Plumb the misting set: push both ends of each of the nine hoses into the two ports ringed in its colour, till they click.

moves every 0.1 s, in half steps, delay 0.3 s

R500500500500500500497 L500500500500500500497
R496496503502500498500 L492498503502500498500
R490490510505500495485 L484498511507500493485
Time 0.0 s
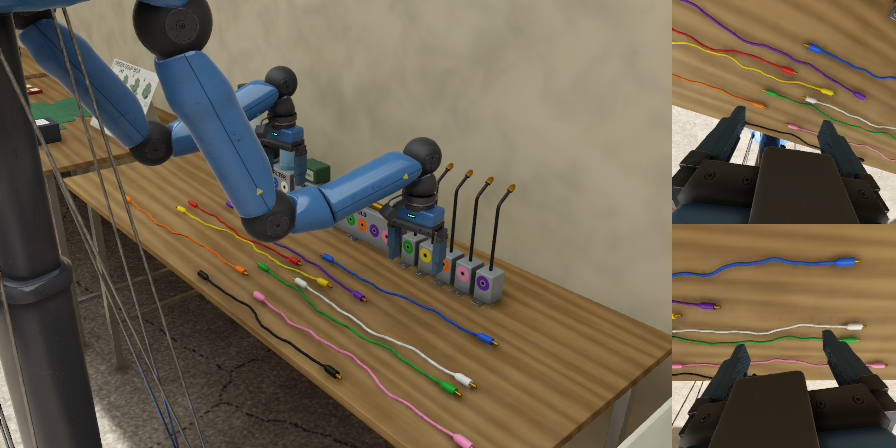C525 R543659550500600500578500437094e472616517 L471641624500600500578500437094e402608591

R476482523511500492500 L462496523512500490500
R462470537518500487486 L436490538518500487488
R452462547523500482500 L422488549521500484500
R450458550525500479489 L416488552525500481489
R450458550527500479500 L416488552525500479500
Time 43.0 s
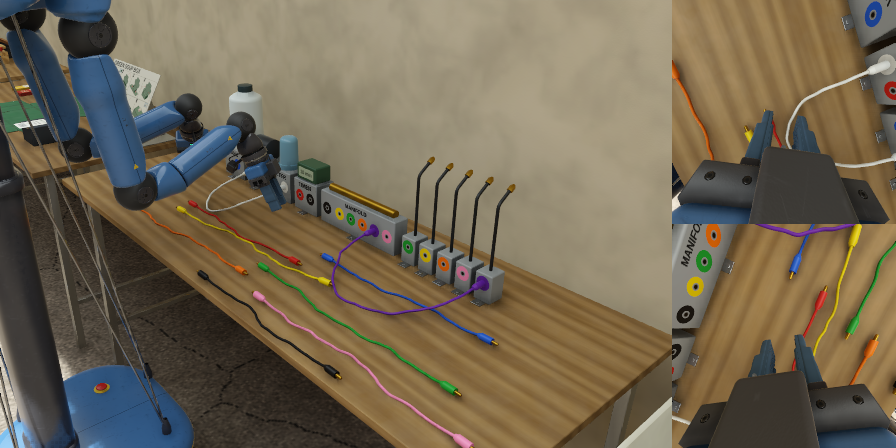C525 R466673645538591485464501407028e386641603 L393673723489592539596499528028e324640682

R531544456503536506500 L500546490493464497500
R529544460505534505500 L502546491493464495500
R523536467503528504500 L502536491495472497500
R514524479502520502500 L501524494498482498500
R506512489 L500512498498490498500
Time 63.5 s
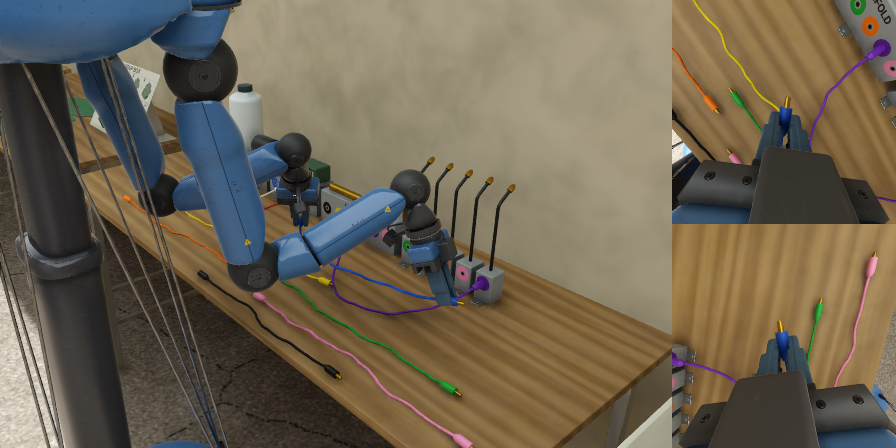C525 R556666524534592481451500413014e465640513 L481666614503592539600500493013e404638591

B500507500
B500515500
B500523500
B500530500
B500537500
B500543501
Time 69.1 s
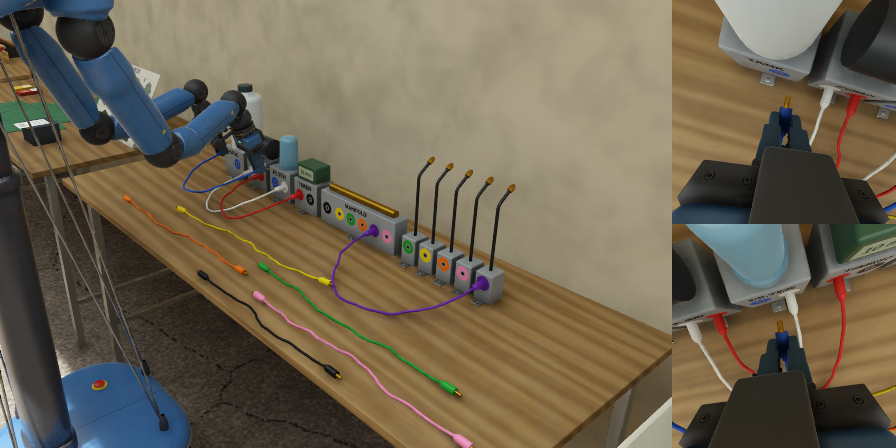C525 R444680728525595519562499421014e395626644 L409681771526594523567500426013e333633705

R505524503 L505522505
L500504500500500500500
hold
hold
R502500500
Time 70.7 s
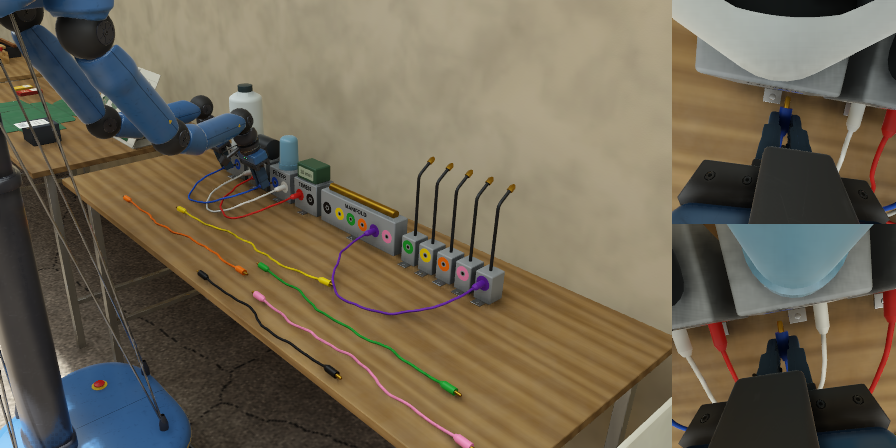C525 R447689733523595520565500424014e399621651 L411689775526594522565500424013e337630710

R529494525505500495500 L532494529
R534494530507500493500 L539494534507500493500
R539492536 L544492539
R539492534507502493500 L539494536
L537494534508500490500
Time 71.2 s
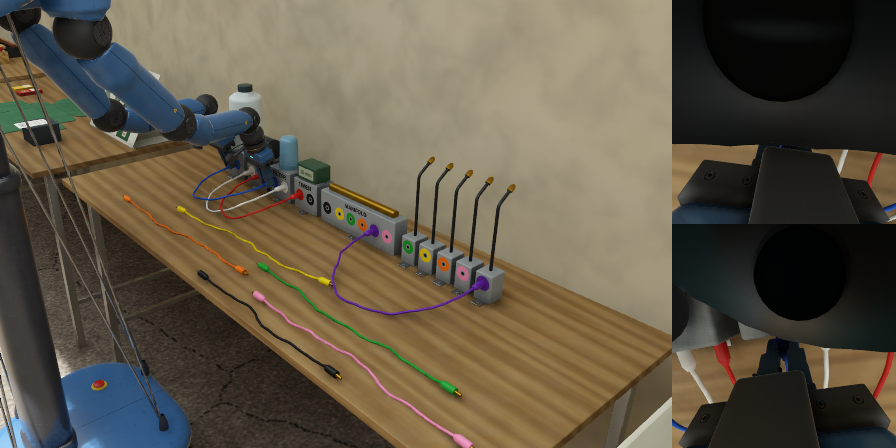C525 R450690736522596519565500424014e403614657 L415689778525594521565500424014e341626714

hold
hold
R524492522507500495500 L525498524507500493500
R515494514505500495500 L515498514
R505494507504500497500 L505500505505500495500
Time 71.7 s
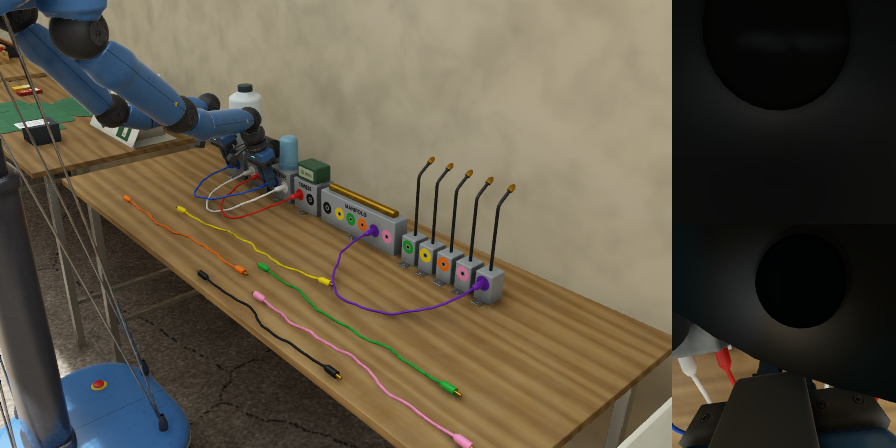C525 R450690736522596518565500424014e404611659 L415689778525595521565500424014e343625715

R498496500 L498500498502500498500
R498496498 L498502498
hold
R500496500500500500500
hold
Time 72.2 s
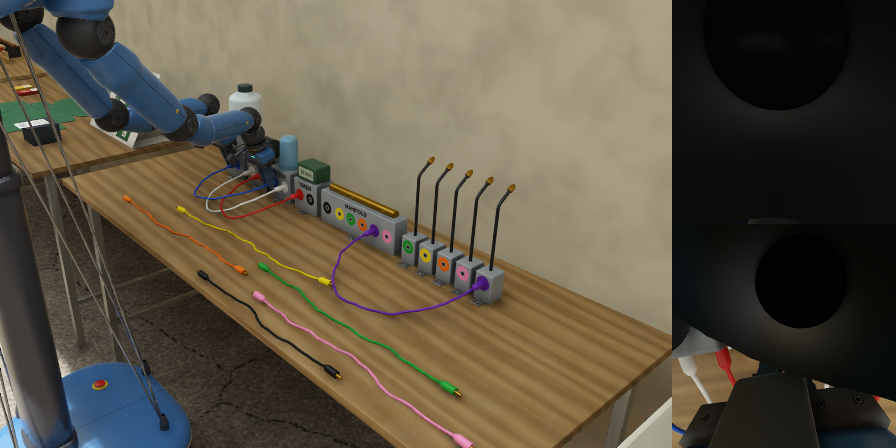C525 R450690736523595520565500424014e402617654 L415689778526594522565500424013e340628713

hold
R498496498500502500514 L497502496500500500514
hold
hold
hold
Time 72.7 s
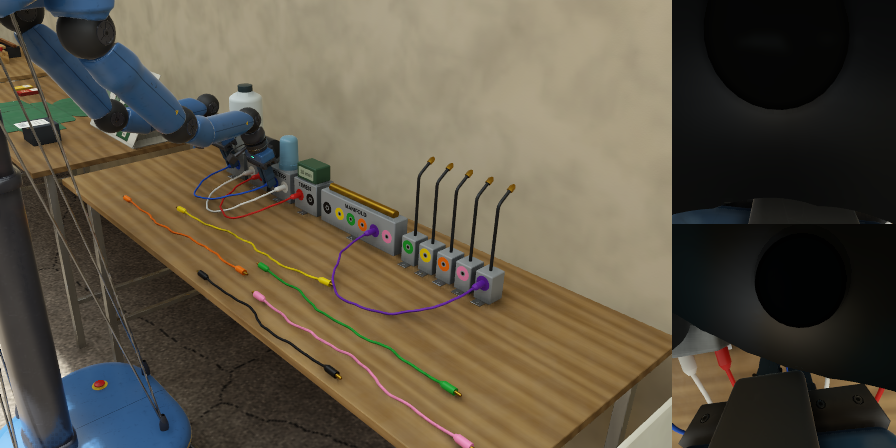C525 R450690736523595520564500424014e402616655 L415689778527594522565500424013e340628712

hold
hold
hold
hold
hold
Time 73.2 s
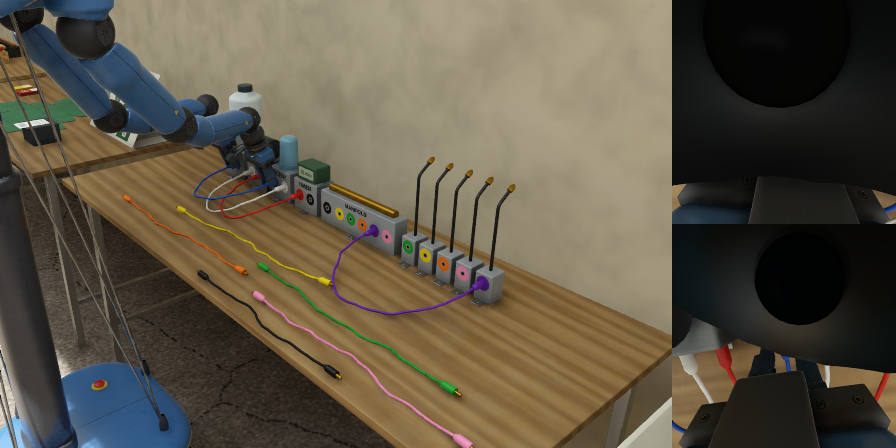C525 R450689736523595519564500423028e401617655 L415690778527594522565500424027e339628712

hold
hold
hold
hold
L500498500
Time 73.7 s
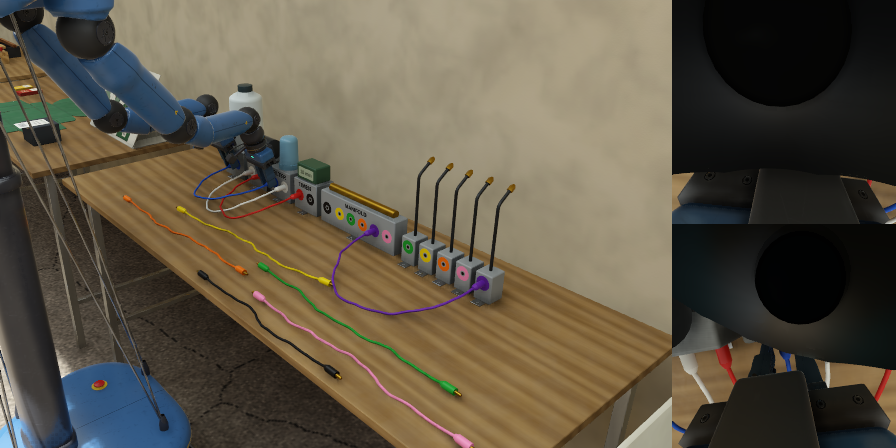C525 R450689736523595519564500423028e401617655 L415689778527594522565500424027e339628712

R502498500
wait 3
R495480495 L493478495
R491460485 L485458486
R494448458500508498500 L476450470500492500500
R501448429502518498500 L471448454502482500500
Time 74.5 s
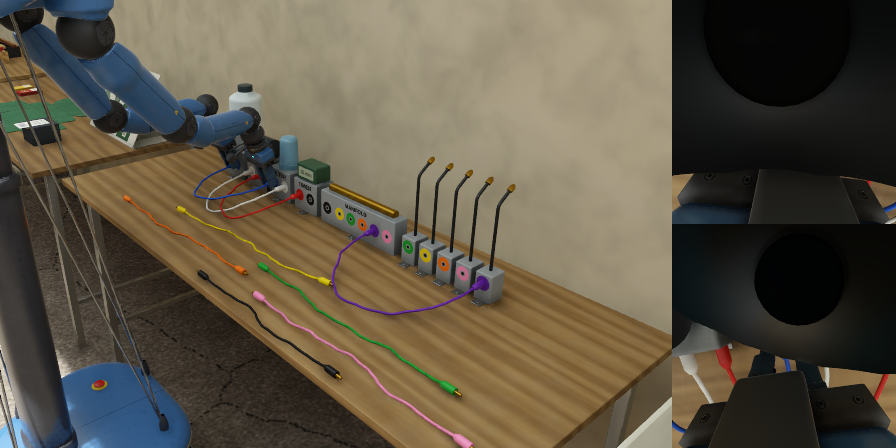C525 R450688736523595519564500423028e401618654 L414688778527594522565500424027e339628712

R513464406502524498500 L469464443502476500500
R523484394502530498500 L471482440502472500500
R527494391501532496500 L471492440502470500500
R529494393499532496500 L471494440502470498500
R529494393499532496500 L471494440502470498500
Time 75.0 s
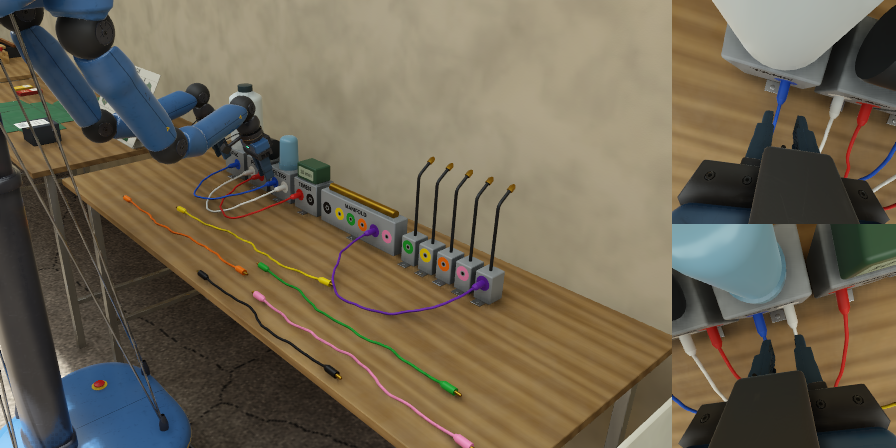C525 R452677716528595517550501414028e396630637 L407677765523593528577500436027e331635701

R527492391501532496500 L469492441502468500500
R525492392499532496500 L469492441502470500500
R525492392499530496500 L470492438502470500500
R527494393499530496500 L470492438502470500500
R527494391499532496500 L471492440502470500500
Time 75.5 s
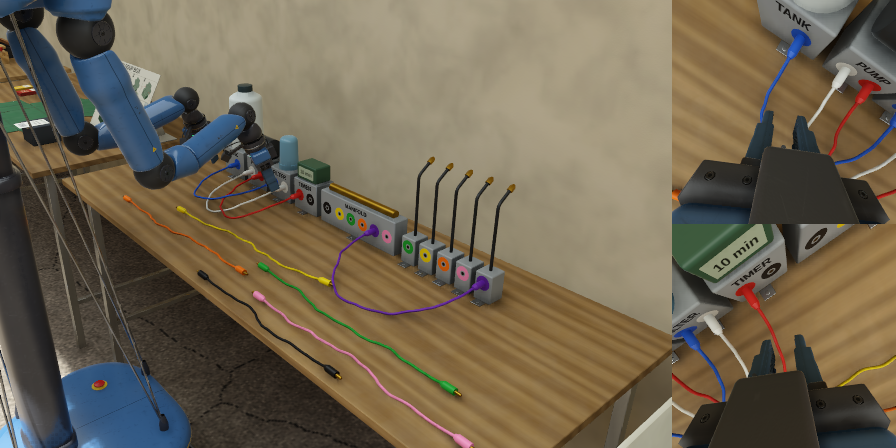C525 R459675686535593508522500403028e391637620 L399675749515592535592500461027e321639691

R525492394499532496500 L471492440502470500500
R523492394499530496500 L469492441502470500500
R525492392497530496500 L469492441502470500500
R525492394497532496500 L471494440500470502500
R528496397497532496500 L473498442500468502500
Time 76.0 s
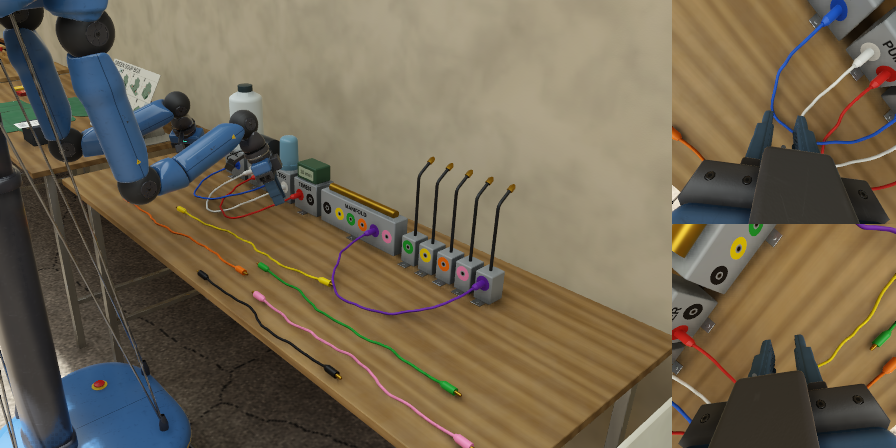C525 R467673657539592498493501400028e385640608 L390672732505591540599499489027e314641684

R529502403498532498500 L478506447500464500500
R530508419500530500500 L486514456498464500500
R531512435500528502500 L492520467496464501500
R531518448500528502500 L500526476496464499500
R531522456501526504500 L503530481496464499500
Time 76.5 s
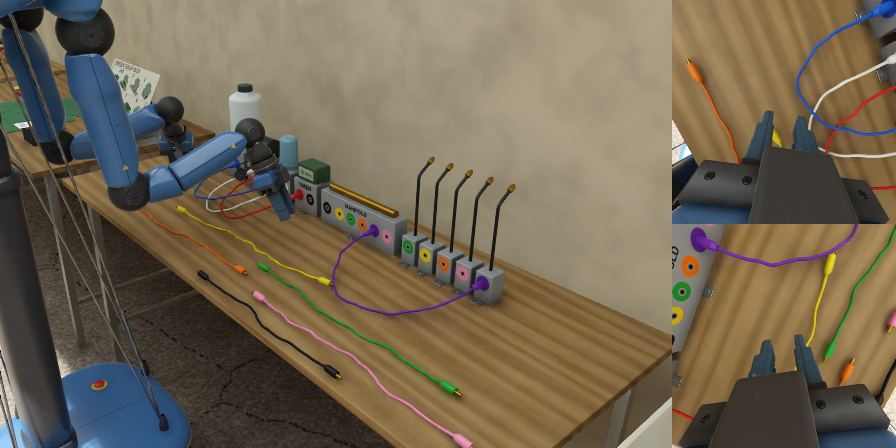C525 R474673630538592486464500407028e383641604 L384673716492591540598500521027e313641682

R531522460501524504500 L505532481495464497500
R531522458503524504500 L505532481495464497500
R529520458503524504500 L505532481495464497500
R528520462503524504500 L505530483495466497500
R523516471502520502500 L504524487496472499500
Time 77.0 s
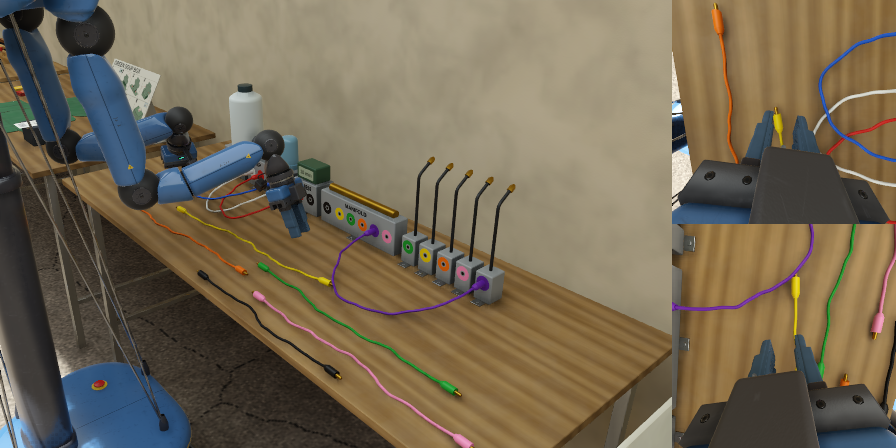C525 R483679617530593479442500418028e391640604 L384682711480593532585500553027e318640682

R515510481500512502500 L502516491498480498500
R506504491500506502500
hold
hold
hold
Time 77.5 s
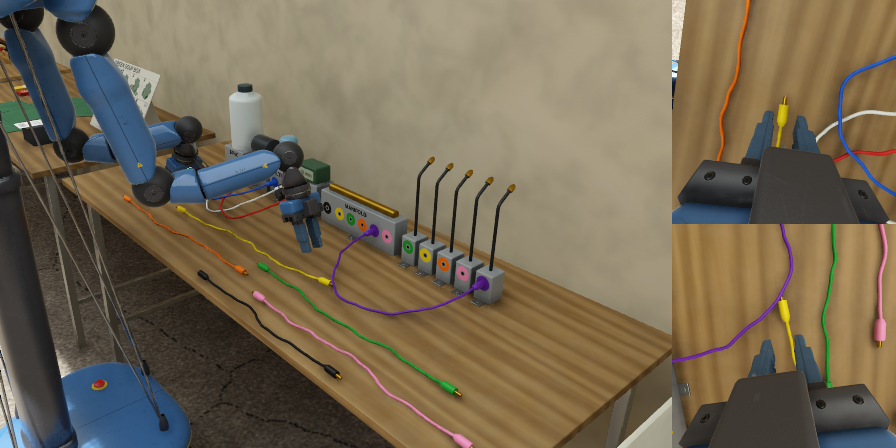C525 R489683610524594476430499428028e398638605 L385687707476594525571500571027e321640683

L500516500498500500500
L502534500
L502544502500498500500
L502546502
L500538500500500498500
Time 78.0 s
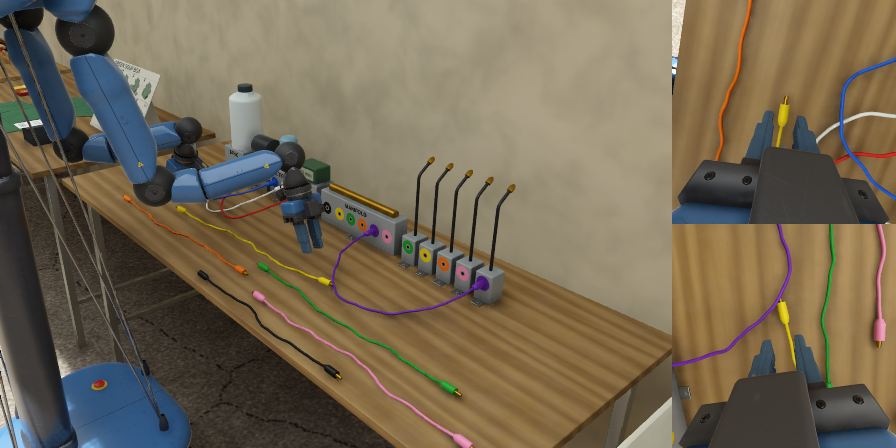C525 R488682610524594476430499428028e398638605 L385691707475594524571501571027e321640683

L500528500
L500516500
hold
hold
L500498500500500500472
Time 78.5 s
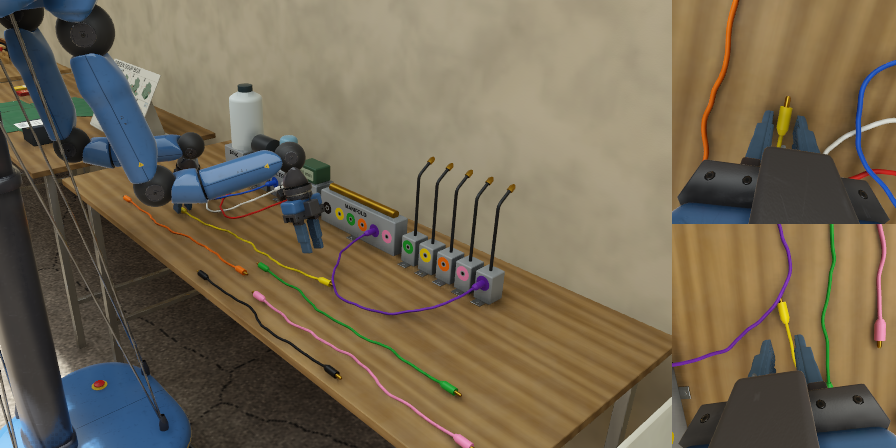C525 R488682610524594476430499428028e398638605 L386700708476594524570500571027e321640683

hold
hold
hold
hold
hold
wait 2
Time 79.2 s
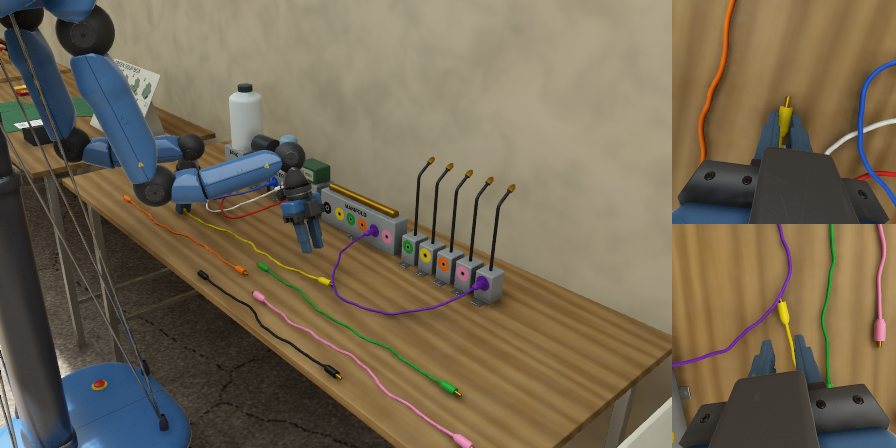C525 R488682610524594476430499428028e398638605 L386700708476594524570500571013e321640683

L496478503
R500502500 L491456508
R500510500 L478448524
R500518500 L465450541
R498520500 L462462546
R498518500 L467476541
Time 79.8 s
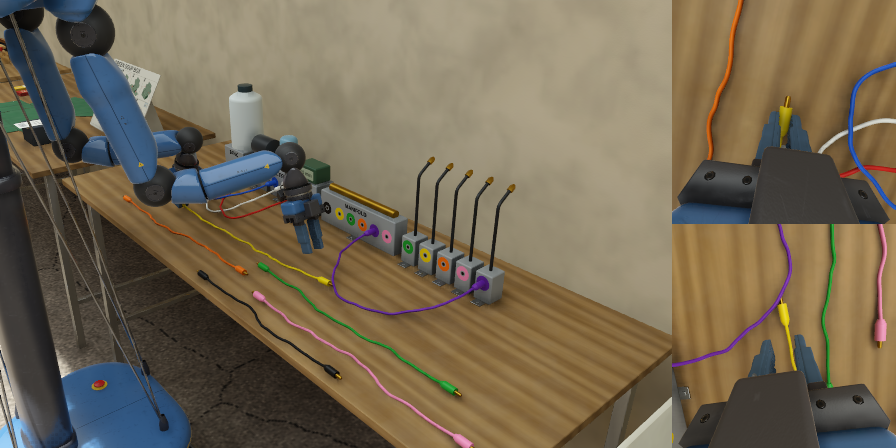C525 R489684610524594476430499428028e398638605 L383691711476594523570500571013e319640683

R500512500 L480488524
L493496507
hold
hold
hold
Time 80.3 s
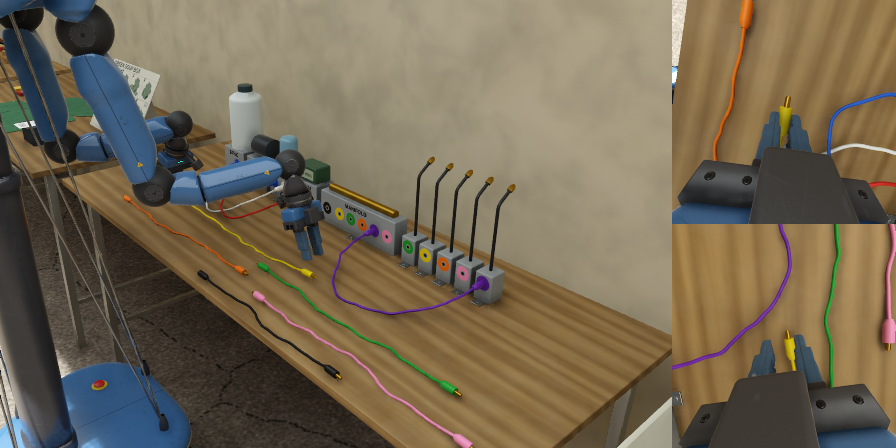C525 R489688610524594476430499428028e397638605 L377686718476594523570500571013e314641684

R491512506500500498500
R484528511
R480542512
R481546509
R489540506
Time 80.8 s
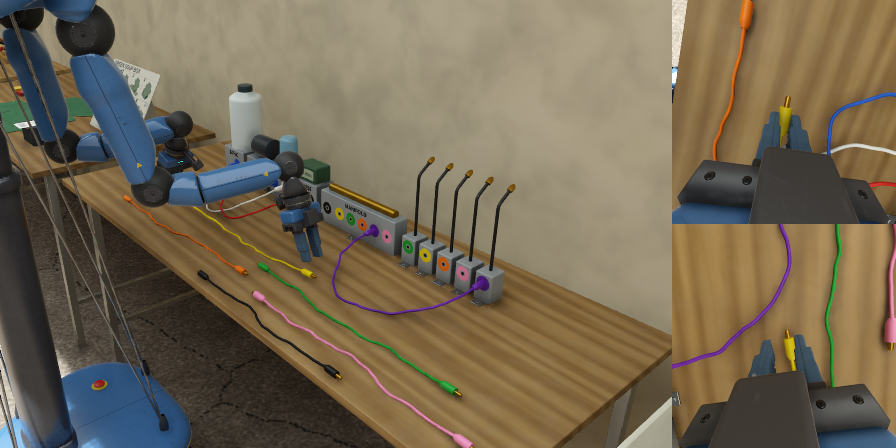C525 R487691611524594476430500428028e395639604 L377686718476594524570500571013e314641684

R496530503
R498516500
hold
hold
R500498500500500500472
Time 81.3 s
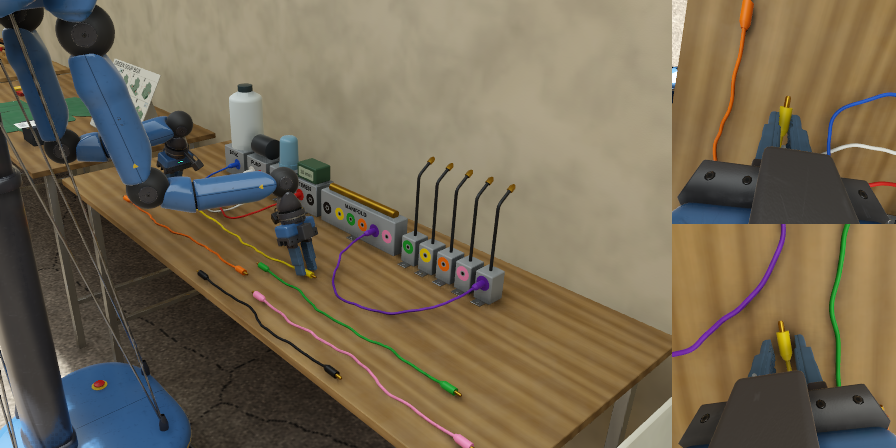C525 R484700612524594476430500428028e393639604 L377686718476594524570500571013e314641684

hold
hold
hold
hold
hold
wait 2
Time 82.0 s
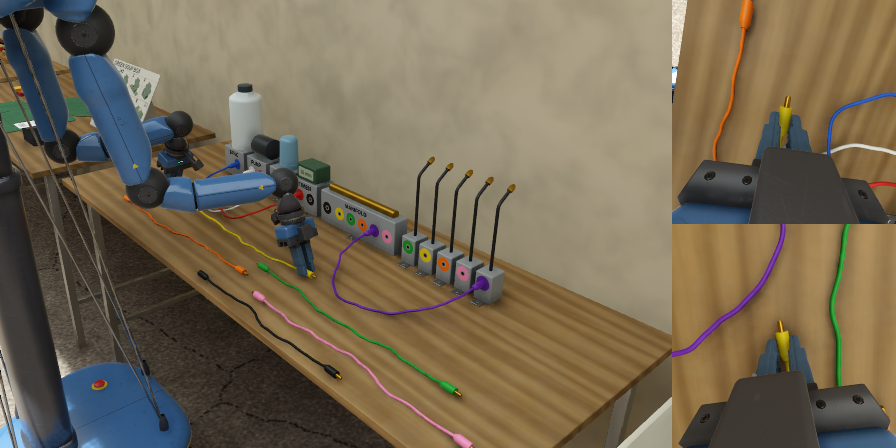C525 R484700612524594476430500428014e393639604 L377686718476594524570500571013e314641684

R500490500500498498500 L502492502500506500500
R500478500500496498500 L504486501500514500500
R498464502500492498500 L507478503502522502500
R498452502498488498500 L507472503502528502500
R498448502498488498500 L509468502502532502500
R498446502498488500500 L509468504502534502500
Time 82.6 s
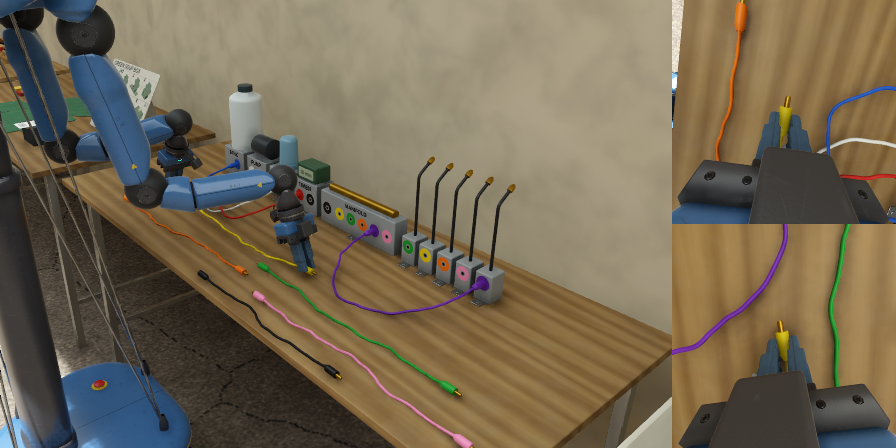C525 R484694613527593477434501425014e392639604 L378683719478594527579500562013e314641683

R499446504498486498500 L511468504502534500500
R499446504500486498500 L511468504502532500500
R498448502500486498500 L509468504502532502500
R498448502498488498500 L509468504502534502500
R498448502498488498500 L511468502502534500500
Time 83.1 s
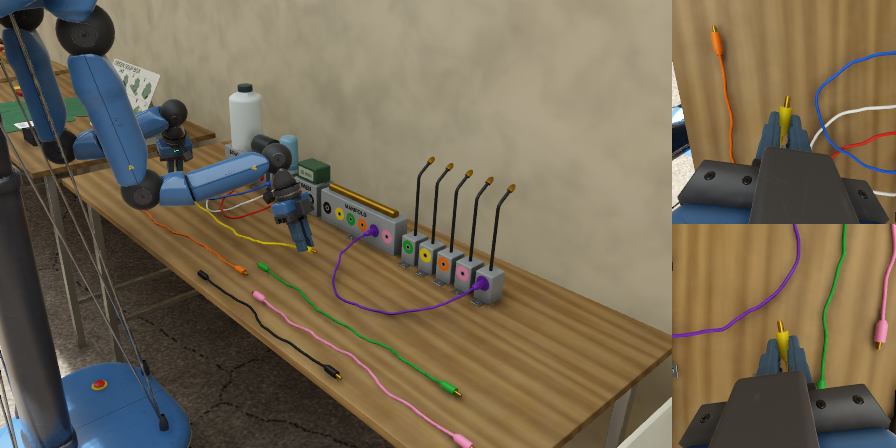C525 R484679614531593479444501417014e390640604 L381674720488593535594500534013e313641683

R501450504500488498500 L509470502502530500500
R500460502500490498500 L507478503502522502500
R498474502498494500500 L504484501502516502500
R498486500 L504490499
R500496500500498500500 L502498500500502500500
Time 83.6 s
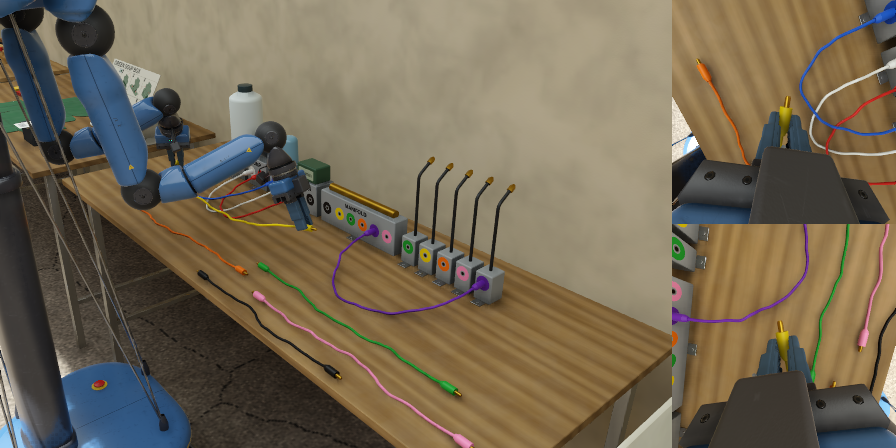C525 R483667614535592482453500412014e391640604 L383667721497592539600500507013e312641682

hold
R500500500
hold
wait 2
B500498500
B500494500
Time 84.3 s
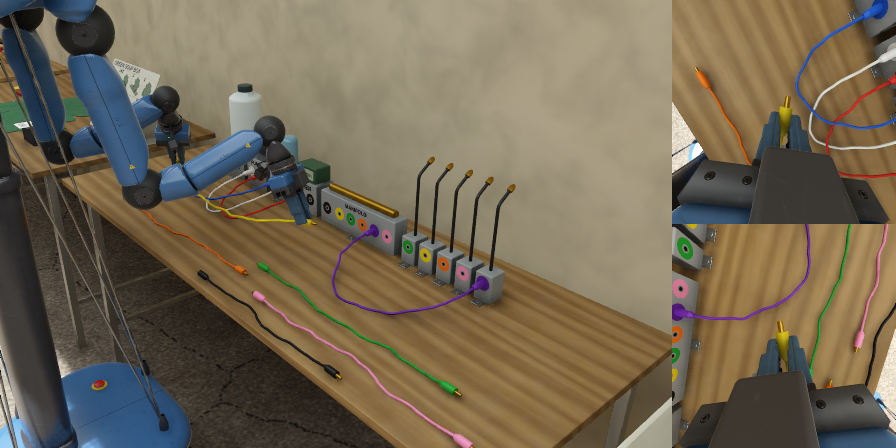C525 R483666614535592482454500411014e391640604 L383666721498592539600500505013e312641682

B500488500
B500482500
B500477500
B500472500
B500466499
B500461499
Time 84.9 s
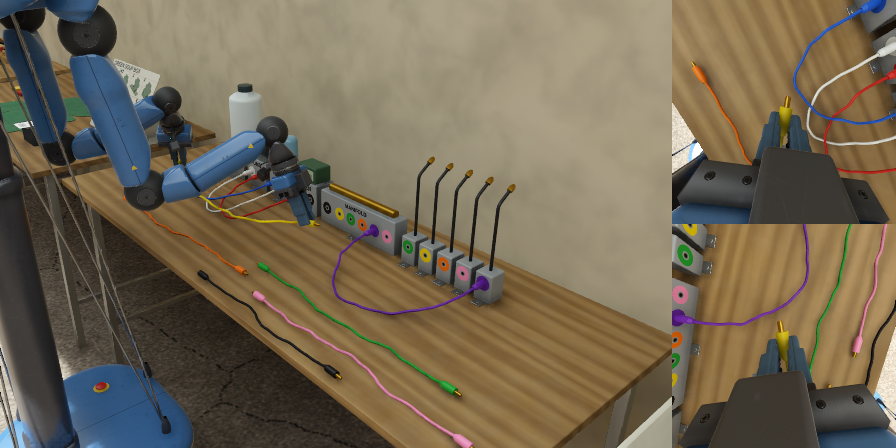C525 R488665609535592482454500411014e396640598 L388666715498592539600500505013e317641677

B500458500
B500455500
B500451500
B500447500
B500445500
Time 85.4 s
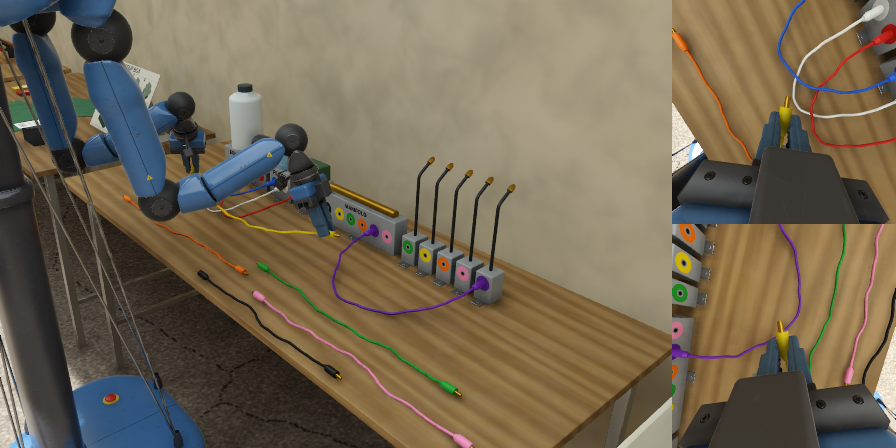C525 R501666594535592482454500411014e410640581 L401666701498592539600500505013e331641660

B500444499
B500443499
B500442500
B500441500
B500442500
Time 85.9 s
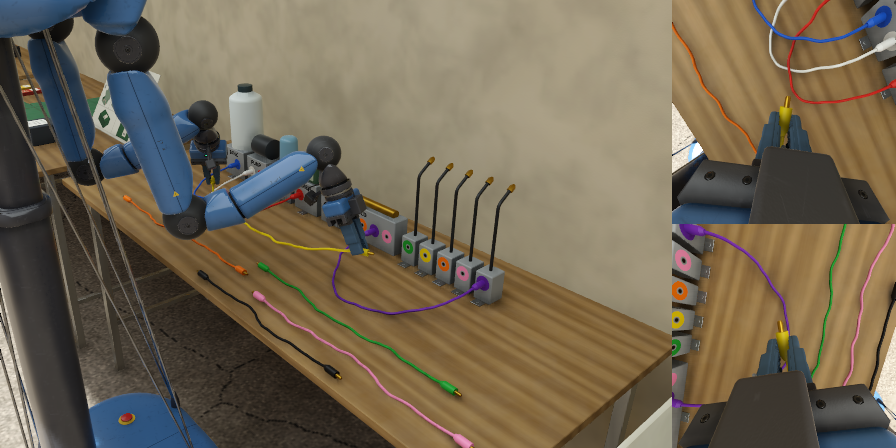C525 R520666571535592482454500411014e430640558 L420666677498592539600500505013e351641637

B501443500
B501445500
B500448499
B499451499
B500455500
